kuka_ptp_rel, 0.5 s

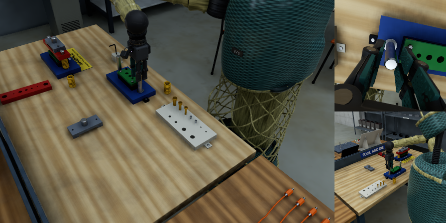R joints 101 57 85 127 -83 -90 79, 581 -206 938, 1 -1 -100, -17 -99 1, 28. Torso joints 560. Base. Camera 1162 624 1632, -50 -56 -67, -75 66 1

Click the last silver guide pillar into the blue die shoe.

PTP_REL {A1 2.38, A2 -0.04, A3 0.56, A4 -0.48, A5 2.58, A6 -1.33, A7 -0.35}
